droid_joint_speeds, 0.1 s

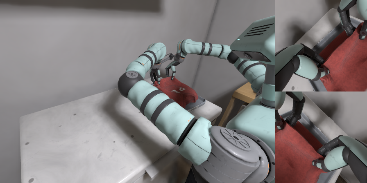R joints 111 66 -76 93 127 -92 78, 582 -149 87, -40 16 -90, 91 12 -39, 4, tips 15 31 104, 20 47 105, 4 47 105. L joints 112 36 -68 76 120 -99 92, 585 -35 87, -41 -16 -90, -91 16 38, 3, tips 14 -32 104, 18 -49 105, 3 -47 105. Torso joints 119. Base. Camera 101 497 447, 67 -53 -51, -60 -80 5

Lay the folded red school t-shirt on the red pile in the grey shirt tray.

[-0.09, -0.08, -0.04, -0.12, -0.03, 0.04, 0.00, 0.99, 0.000, 0.000, 0.000, 0.000, 0.000, 0.000, 0.000, 0.000, 0.000, -0.08, -0.07, -0.01, -0.14, 0.00, 0.01, -0.10, 1.00, 0.000, 0.000, 0.000, 0.000, 0.000, 0.000, 0.000, 0.000, 0.000, 0.000, 0.000, 0.000, 0.00]
